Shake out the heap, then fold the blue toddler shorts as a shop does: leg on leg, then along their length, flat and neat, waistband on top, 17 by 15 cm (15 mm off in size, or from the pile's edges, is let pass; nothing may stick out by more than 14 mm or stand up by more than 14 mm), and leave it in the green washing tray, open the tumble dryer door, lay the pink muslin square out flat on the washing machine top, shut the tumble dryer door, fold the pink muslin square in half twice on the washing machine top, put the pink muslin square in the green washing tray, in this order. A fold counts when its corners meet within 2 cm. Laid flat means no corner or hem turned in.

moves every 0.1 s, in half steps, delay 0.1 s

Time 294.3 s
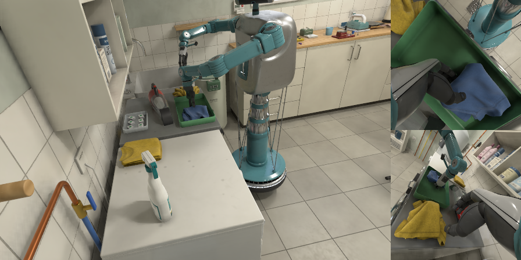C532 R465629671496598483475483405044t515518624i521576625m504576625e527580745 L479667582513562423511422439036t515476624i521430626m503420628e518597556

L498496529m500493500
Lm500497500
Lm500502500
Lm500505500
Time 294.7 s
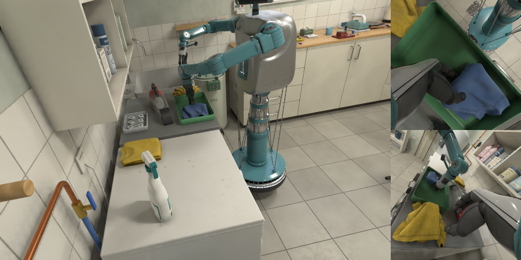C532 R465629671496598483475483405044t515518624i521576625m504576625e527580745 L478666587513562423510421439038t515476624i521430626m504416627e518597559

Lm500508499
Lm500510498
L500498502m500510498
L499492508504500501500
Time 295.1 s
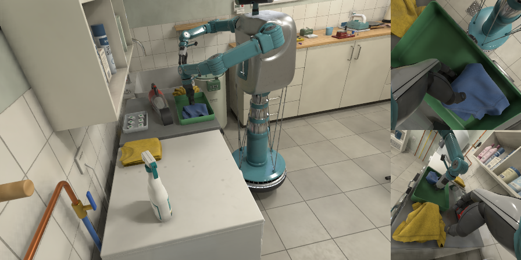C532 R465629671496598483475483405044t515518624i521576625m504576625e527580745 L478666587514562422510421439033t515476624i521430626m504425626e518597560

L498482512512500502500
L495470511519500504500m500502500
L495460507523500505500
L496454503527500504500
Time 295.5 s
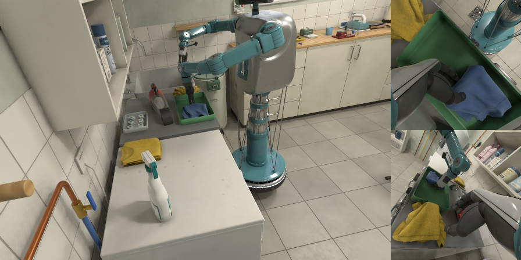C532 R465629671496598483475483405044t515518624i521576625m504576625e527580745 L477662589512569429511428432030t515476624i521430626m504430625e517595554

L499452496529500504500e506480437
L501458490531500504500
L500464484533500504500
L501466476533498504500
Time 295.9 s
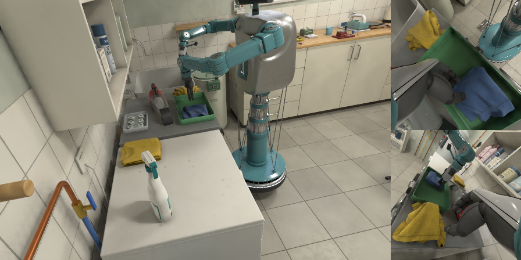C532 R465629671496598483475482405044t515518624i521576625m504576625e527580745 L477653589509583445513444418030t515476624i521430626m504431625e520592540

L502464469533498506500
L503464463533500506500
L505464461531500504500
L505466461527500504500
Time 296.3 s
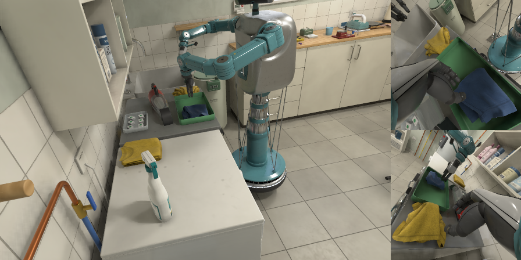C532 R465629671496598483475482405044t515518624i521576625m504576625e527580745 L477646583506594467516466407030t515476624i521430626m504431625e527593525

L504470467523500503500
L501478476516500502500
L500486484510500501500
L501494492
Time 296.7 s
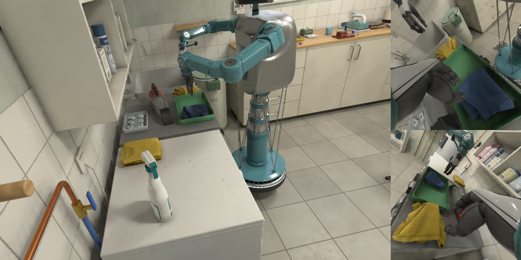C532 R465629671496598483475483405044t515518624i521576625m504576625e527580745 L478640577503598481516481403030t515476624i521430626m504431625e532593518

L500498498502500500500
hold
hold
R501504490500498500500t500503500i500499500m500498500 L500502498t500499500i500503500m500502500
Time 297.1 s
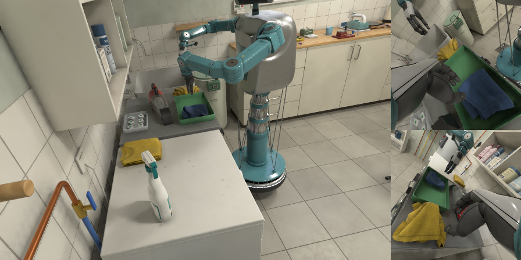C532 R465629671496598483475483405044t515518624i521576625m504576625e527580745 L478639577503598482516482403030t515476624i521430626m504431625e532593517

R503506479500496500500t500506500i500495500m500495500 L501502496t500496500i500506500m500505500
R506512467500494500500 L501500494502500500500i500506500m500505500
R506516455500492500500t500504500i500496500m500495500 L501500492504500501500t500496500i500506500m500505500
R507520445500490500500t500504500i500496500m500495500 L501500490504500501500t500496500i500506500m500505500
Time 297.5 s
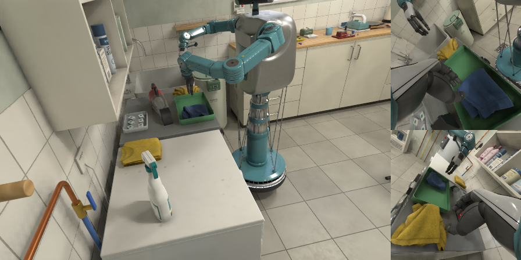C532 R466631666496598483478483404034t515523624i521572625m504572625e524582742 L478639576503599483516483403022t515472624i521436626m504435625e533593516

R508522438500488500500i500496500m500495500 L500500488504500501500t500496500i500506500m500505500
R508522436500486500500t500503500i500496500m500495500 L500500488504500501500t500496500i500507499m500506499
R508524436500486500500t500504500i500496500m500495500 L500500488504500499500t500496500i500507499m500506499
R510526436500486500500i500496500m500495500 L500500488504500499500t500496500i500506500m500505500
